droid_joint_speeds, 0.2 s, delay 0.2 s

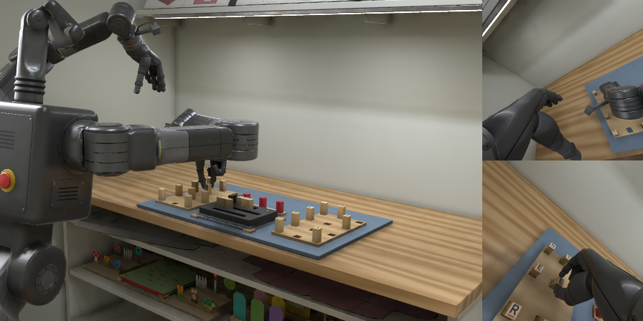R joints 98 30 -90 92 53 -80 76, 620 -122 56, 0 0 -100, 98 -20 0, 8, tips 15 30 125, 15 63 126, 6 43 74, -10 40 66, -22 39 59. L joints 129 17 -77 85 83 -100 67, 514 18 345, 0 0 -100, -100 0 0, 96, tips 15 12 123, 21 -106 124, 4 -106 125, -13 -107 122, -28 -104 102. Torso joints 185. Base. Camera -835 -1013 466, 87 46 -19, 47 -88 2

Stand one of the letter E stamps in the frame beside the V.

[0.04, -0.01, 0.03, -0.02, 0.05, -0.04, -0.04, 1.00, 0.005, 0.003, -0.004, 0.001, -0.010, 0.000, 0.000, 0.000, -0.006, 0.000, 0.000, 0.000, 0.000, 0.000, 0.000, 0.00, 0.00, 0.00, 0.00, 0.00, 0.00, 0.00, 0.00, 0.000, 0.000, 0.000, 0.000, 0.000, 0.000, 0.000, 0.000, 0.000, 0.000, 0.000, 0.000, 0.000, 0.000, 0.000, 0.000, 0.000, 0.000, 0.00]
